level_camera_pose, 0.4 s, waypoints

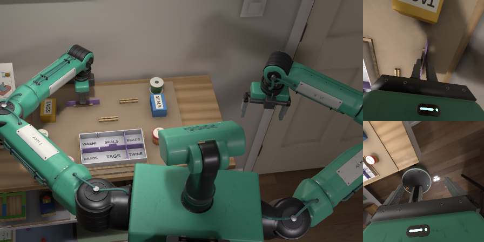R 380 1266 1065, 0 100 0, 100 0 -3, 110. L -213 1518 1298, 0 100 -1, -18 1 98, 15. Base. Camera 1570, 8 78 62, 100 -10 0
R595816516500600500600500497110 L447879574500600499482501598015 B500500500

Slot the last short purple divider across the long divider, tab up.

L447880574500600499482501598000
